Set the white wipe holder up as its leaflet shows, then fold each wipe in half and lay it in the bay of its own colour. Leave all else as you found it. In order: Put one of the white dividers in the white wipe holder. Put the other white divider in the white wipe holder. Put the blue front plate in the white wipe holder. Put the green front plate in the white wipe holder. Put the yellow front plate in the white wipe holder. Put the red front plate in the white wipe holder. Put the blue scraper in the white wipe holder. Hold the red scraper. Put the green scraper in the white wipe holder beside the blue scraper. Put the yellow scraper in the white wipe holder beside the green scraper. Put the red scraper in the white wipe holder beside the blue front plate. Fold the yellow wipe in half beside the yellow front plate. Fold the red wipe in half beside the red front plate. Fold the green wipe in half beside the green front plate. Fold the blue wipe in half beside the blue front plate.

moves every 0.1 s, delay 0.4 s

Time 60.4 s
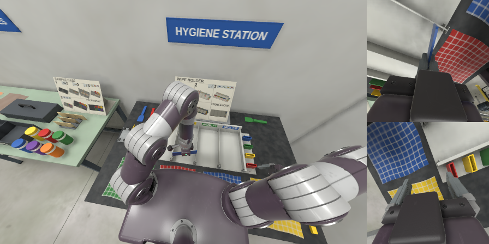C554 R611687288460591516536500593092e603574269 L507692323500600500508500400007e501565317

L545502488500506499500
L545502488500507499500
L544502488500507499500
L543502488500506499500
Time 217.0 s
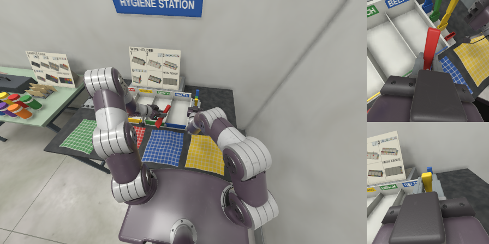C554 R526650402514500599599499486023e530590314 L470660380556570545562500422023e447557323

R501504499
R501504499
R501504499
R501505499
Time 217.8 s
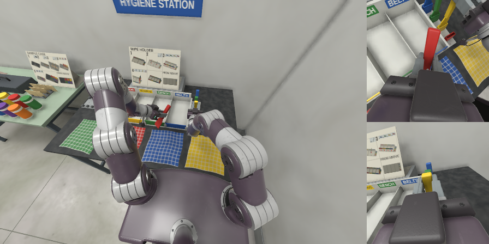C554 R526655402514500599599499486023e529594315 L471660380556570545562500422023e447557323

R501504499
R501504499
R501505499
R501505499
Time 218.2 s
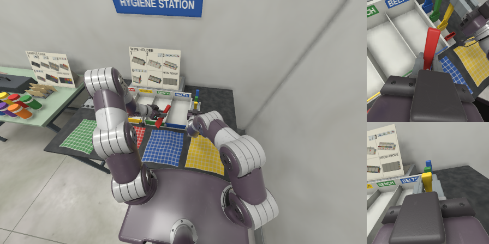C554 R526658402514500599599499486023e529597315 L471660380556570545562500422023e447557323

R501505499
R501504499
R501506499
R501499500
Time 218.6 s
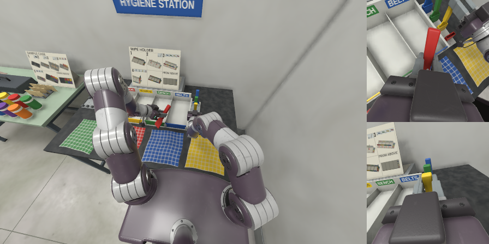C554 R526660402514500599599499486023e529599316 L471660380556570545562500422023e447557323

hold
hold
hold
hold
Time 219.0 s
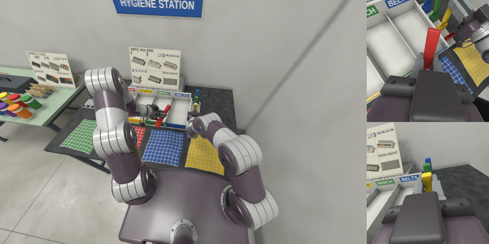C554 R526661403514499599599500486023e529600317 L470660380556569545562500422023e447558324

hold
hold
hold
R501499499500500500518
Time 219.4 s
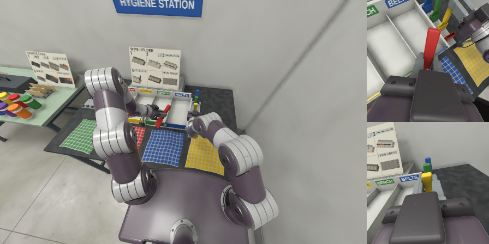C554 R526661402514500599599500486023e529600316 L471660380556570545562500422023e447557323

R501499498
R500498496501500500524
R499495491
R499491486
R498489482
R499490480499500500504
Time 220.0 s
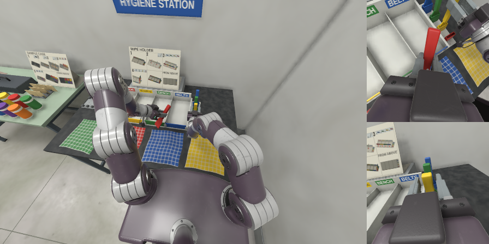C555 R526661402514500599599500486049e529599316 L471660380556570545562500422023e447557323

R505491480498498500500
R514492480497497500505
R527495482494495501500 L504498499502498499500
R537498483492493501506 L508497500503496497500
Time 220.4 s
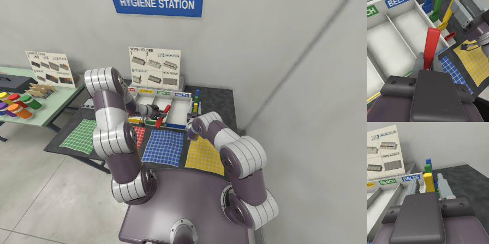C554 R525658396514500599599500486053e528596313 L471660380556569545562500422023e447557323

R541500483490491501500 L513497501506494495500
R542500483490491500505 L516496501508492493500
R541500483490491500500 L517496501509491492500
R537500484490491500500 L518495501509490492500
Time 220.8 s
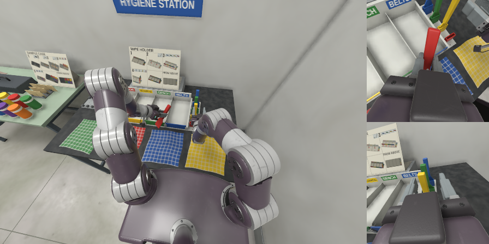C554 R533656389508507599600499492064e533588310 L471660380556568547564500423023e447557323

R527502487490490499500 L518495501510490492500
R516504489491489497503 L518496501510489492500
R507506491491488495500 L518496502510489491500
R502506492491487495500 L518496502510490491500
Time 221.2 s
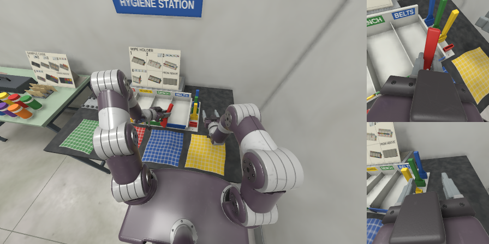C554 R549656382495521598600499505069e550578309 L477658381556557560572502431023e449559324

R500506492490487495500 L520496502510490492500
R500507492490487494500 L523496502510489494500
R500506492491487494500 L527497502510488495500
R500506492491487495504 L531498502510488495500
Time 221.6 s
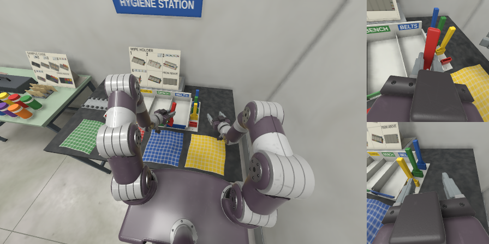C554 R554658378481534592598496522072e562573306 L485657383551541576582501443023e455564327

R500506492491488495500 L532498503510488496500
R500507492491488495500 L533498502511487496500
R500507491491487494500 L533498502511487496500
R500506491491487494500 L533499501510488496500
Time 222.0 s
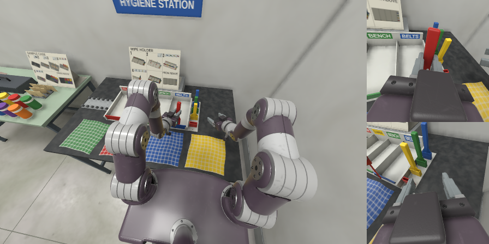C554 R554661375469547583592493538072e567569305 L493656384542527586590501456023e469571330

R500506491491487495500 L532500500508489497500
R500506491491488495503 L529502499507491497500
R500506491491488494500 L525504498504495498500
R500506491490487494500 L520505497502498499500
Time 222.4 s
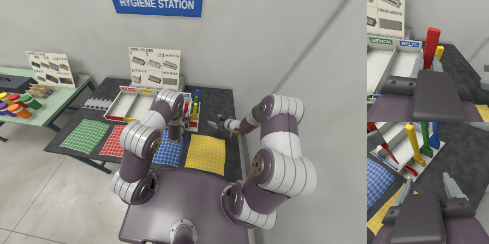C554 R554664372459561567581492557076e570566305 L508656386525509596597502475023e490580327

R500506491490487494500 L514504497
R500506491491488495500 L508503498
R500504492493490496500 L503501499
R500502494495493497500
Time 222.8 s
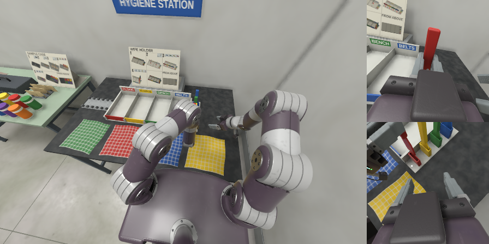C554 R554667368453573550569495572079e571565307 L519657386514500599599501486023e505588321

R500501497
hold
hold
hold
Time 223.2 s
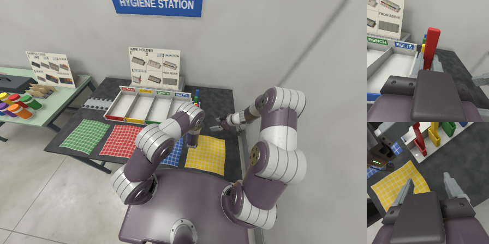C554 R555670365452581534557500582079e572564310 L522658385514500599599501486023e509590320

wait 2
R498498499
L498499499
hold
L499499499
R499499500
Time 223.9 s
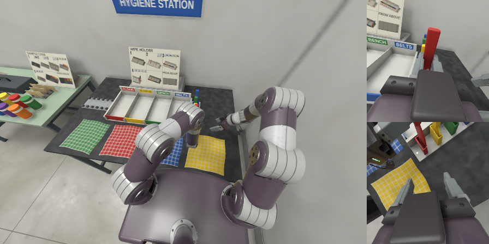C554 R555670365452582532556500583079e572564311 L523658385514500599599501486023e509590320

L499499499
L497500498
L496501498
L495502497
L495502497
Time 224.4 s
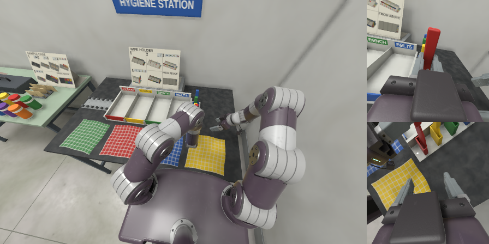C554 R555670365452582532556500583079e572564311 L522658385514500599599501486023e509590320

L496503498
L497504499
L498504499
L498504499
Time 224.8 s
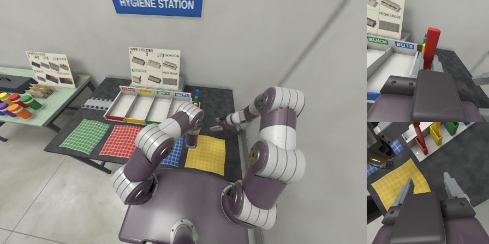C554 R555670365452581532556500583079e572564311 L521659385514500599599501486023e508591320

L499505499
L499505499
L499505499
L499505499
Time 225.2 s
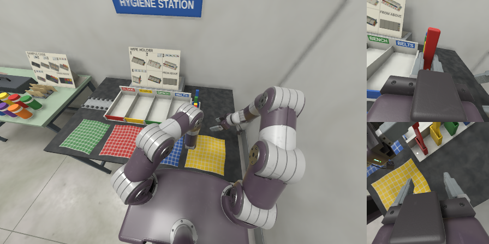C554 R555670365452581532556500583079e572564311 L520661384514500599599501486023e508592321

L499505499
L500504499
L500505499
L499505499500500499500
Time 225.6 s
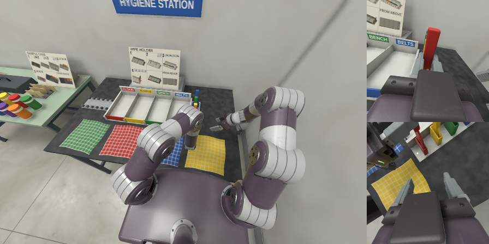C554 R555670365452581532556500583079e572564311 L520663384514500599599501486023e509595321

L499505499
L500504499
L500504499
L500505499
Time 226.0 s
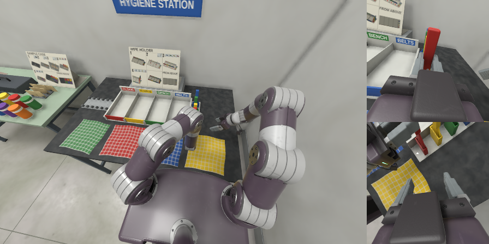C554 R555670365452582532556500583079e572564311 L520666384514500599599501486023e509597321

L500505499
L500504499
L500505499
L500505499
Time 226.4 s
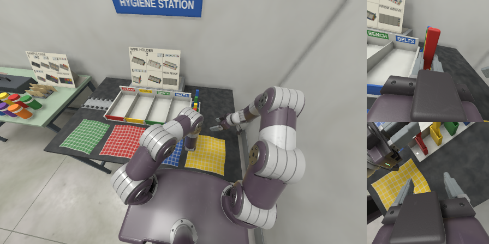C554 R555670365452582532556500583079e572564311 L520668384514500599599501486023e509600322

L500505499
L500504499
L500505499
L500505499
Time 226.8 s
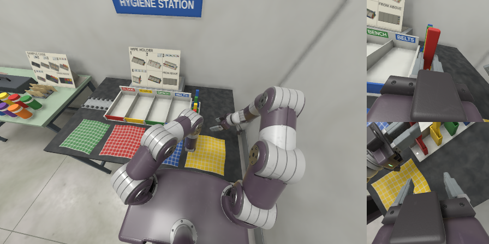C554 R555670365452582532556500583079e572564311 L520670384514500599599501486023e510602322

L500504499
L499499499
hold
hold
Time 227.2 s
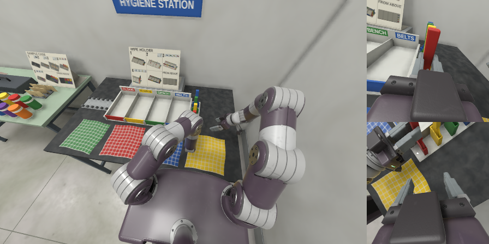C554 R555670365452582532556500583079e572564311 L520673384514500599599501486023e510605322

L500499499
hold
hold
L500499499500500499510
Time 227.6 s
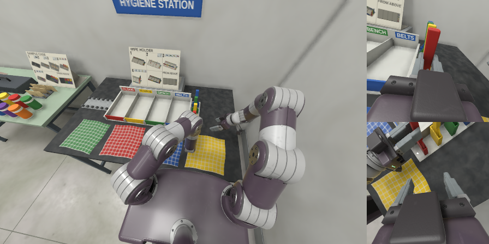C554 R555670365452582532556500583079e572564311 L520674385514500599599501486023e510605322

L500499499500500499503
L500499499500500500524
hold
hold
hold
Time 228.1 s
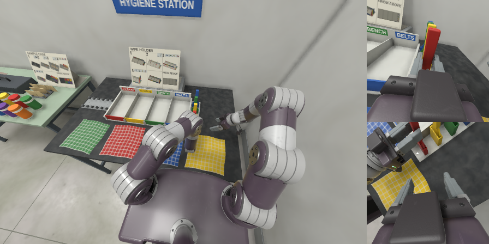C554 R555670365452582532556500583079e572564311 L520674384514500599599501486028e510605322

hold
hold
R499498499
R499493499e500495501 L499494499e499495501
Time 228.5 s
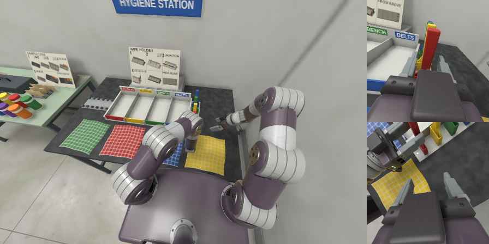C554 R555670365452581532556500583079e572564311 L521674384514500599599501486052e510605322

R499485499e500487501 L499485499e499486501
R499478499e500480500 L499477499e499478501
R499474499e500477499 L499473499e499475501
R499473499e500476499 L499473499e499474501
R499475499e500477500 L499475499e499477501
R499481499e501481503 L499481500e499482501
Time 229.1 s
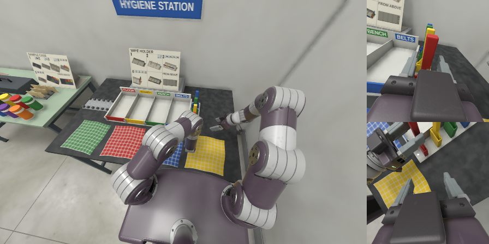C555 R555669365452581532556500583079e572565311 L521673384514500599599501486052e510606322

R499488499e501488504 L499488500e500490501
R499496499
L499499499
hold
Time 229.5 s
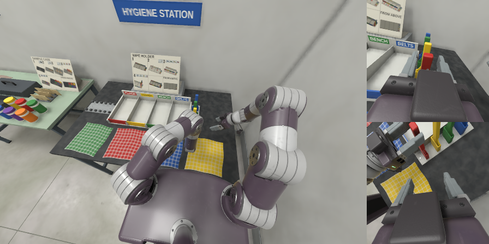C554 R555668365452581532556500583079e572564310 L521672384514500599599501486052e510605322

hold
hold
B495499500
B482497500
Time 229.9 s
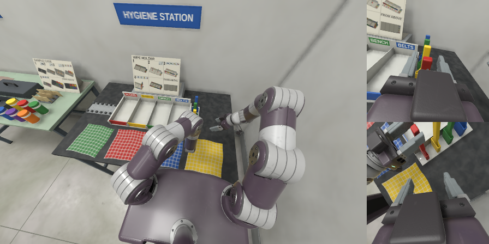C554 R555670365452582532556500583079e572564311 L520674384514500599599501486052e510605322

B466495500
B456493500
B455492500
B463494500
B478497500
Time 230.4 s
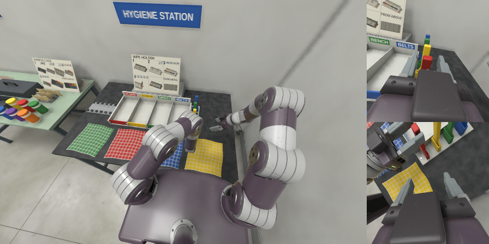C555 R555671364452582532556501583079e572564308 L520674383514501599599501486052e510605319

hold
hold
hold
hold
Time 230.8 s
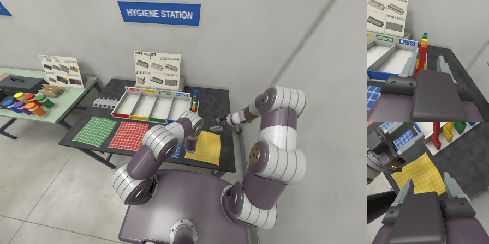C554 R555669366452581533556500583079e572564314 L520672386514499599599501486052e510605325

hold
hold
hold
hold
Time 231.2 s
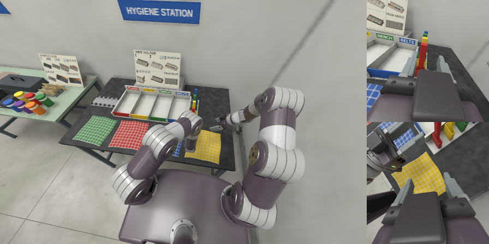C555 R555671365452582532556501583079e572564310 L520674384514501599599501486052e510605321

R501500506502508501500 L502501499497503499500
R503499511504516501500 L505500495494507497500
R504499512505519501500 L506500493493509497500
R504499512505519501497 L505501493493508498500
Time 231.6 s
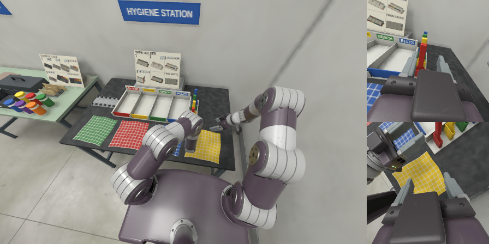C554 R555670365452581532556500583079e572564312 L520673385514500599599501486052e510605323

R504500513505519500500 L505503493493508498500
R504501514504518500500 L506503493492508498500
R504502512503518499500 L506503493492507499500
R504501510503517499500 L506502492492507499500
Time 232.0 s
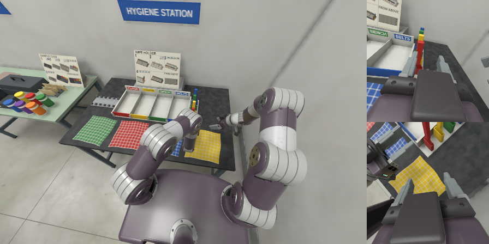C554 R556670369457579544570498572079e571564310 L522674383522506597598497478052e508602323

R504501509502516499500 L505503490492507499500
R503502508502515499497 L505503490491506499500
R503503507501514499500 L505504490491506500500
R503502507501513499500 L505503491491506501500
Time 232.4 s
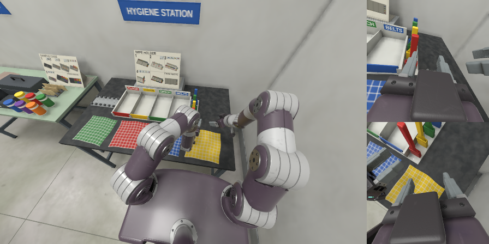C554 R558671375470576558586495551076e568566309 L525675381532516593595491469052e506597323

R503503506501511499500 L505504490491505501500
R502503504501509499497 L505504489491505501500
R501503503500507499500 L505505488490505501500
R500503501500505499500 L505504488490504501500
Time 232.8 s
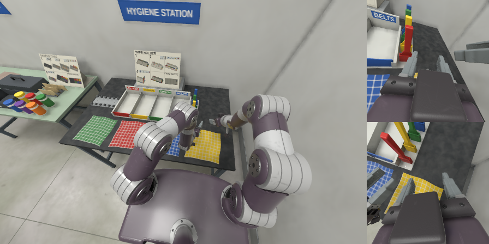C554 R560672379485575564595493531073e563569308 L528677377541527587591486462052e504593324

R500504501500504500500 L505504488490504502500
R500504501499503500497 L505504488491504502500
R499505500498503501500 L505505488490503502500
R498506499496503501500 L505505487490503503500
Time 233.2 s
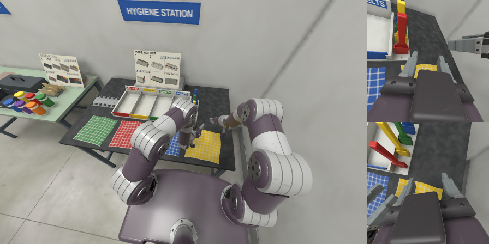C554 R561674381494575566598492517070e560571307 L530679373547539580589481457052e503588324

R497506500495504501500 L505505485489502503500
R496507500494505502500 L505506483489502504500
R496508499494505502500 L505506482489502504500
R496508498493505502496 L505507482489502505500
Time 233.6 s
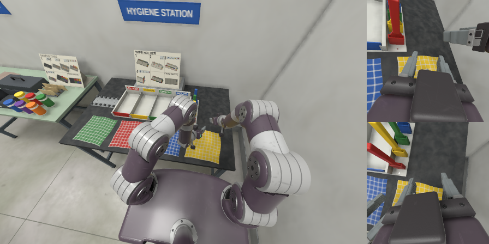C554 R562676382497576565599493512067e559573308 L533682368549550571587477456052e502584322

R496508499492505502500 L505507481489501505500
R496509499492505503500 L505508480489501506500
R495509499492505503500 L504508480489500506500
R494509498492505502500 L504507481489500506500
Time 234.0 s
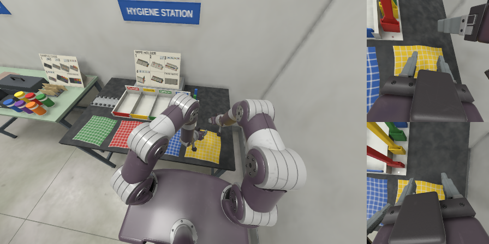C554 R560680382499581559600496506067e558575310 L535685362548563561587475457052e503579320

R495508498492505502500 L502507482490500506500
R495507499493504502497 L502506484491500506500
R498508498493504501500 L501506485491500505500
R498508498493504501500 L501507484491500506500
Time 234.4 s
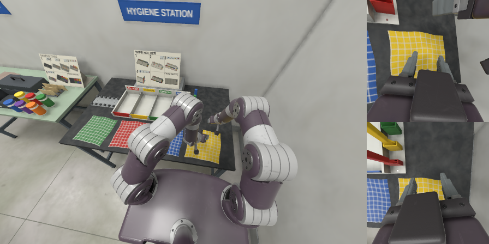C554 R559683382500586550600500500063e557575315 L538688355544574550588475460052e506576317

R495508498493504502500 L500507485491499506500
R493508498493503503500 L499506485491499506500
R493507498494502502497 L498506486492499506500
R494507498494503501500 L499506487492499507500
